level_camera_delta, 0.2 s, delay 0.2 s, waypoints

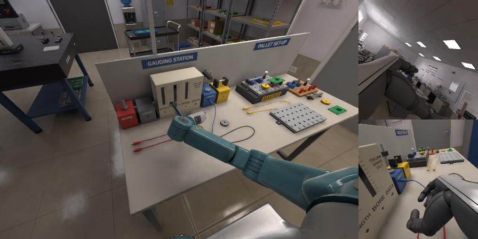R 63 459 485, -19 63 75, 97 0 24, 12, tips 17 28 106, 18 66 108, 6 44 74. L -417 -90 -162, -49 4 87, 82 37 44, 96, tips 15 12 123, 21 -106 124, 4 -106 125. Base. Head -22 45. Camera 543, 0 71 71, 100 0 0

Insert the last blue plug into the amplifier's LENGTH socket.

R500500500500500500501t500500501i500500500m500500500 L500500500 B500528500
